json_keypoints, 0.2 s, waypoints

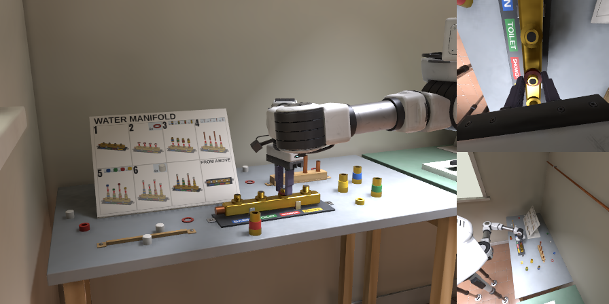R 645 32 886, 0 0 -100, 95 -32 0, 32. Base. Camera -32 1021 1292, 65 -72 -24, -75 -66 -2
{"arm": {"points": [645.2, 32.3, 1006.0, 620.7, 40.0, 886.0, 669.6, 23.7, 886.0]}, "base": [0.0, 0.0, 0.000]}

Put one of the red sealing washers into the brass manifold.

{"arm": {"points": [645.1, 32.4, 1001.1, 635.8, 35.0, 881.1, 654.7, 28.7, 881.1]}, "base": [0.0, 0.2, 0.000]}
